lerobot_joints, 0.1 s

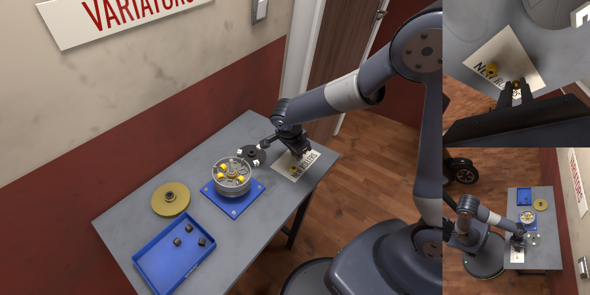R joints -10 35 97 -27 55 -61, 465 -12 29, -1 -37 -93, 100 -4 1, 18. Torso joints 467. Camera 108 459 631, 63 -32 -71, -51 -86 -6
{"j1.pos": -9.9, "j2.pos": 35.4, "j3.pos": 97.3, "j4.pos": -26.6, "j5.pos": 54.9, "j6.pos": -60.5, "grip.pos": 17, "t1.pos": 467.3}

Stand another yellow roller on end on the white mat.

{"j1.pos": -14.2, "j2.pos": 39.0, "j3.pos": 96.0, "j4.pos": -35.0, "j5.pos": 59.9, "j6.pos": -51.3, "grip.pos": 0, "t1.pos": 467.3}
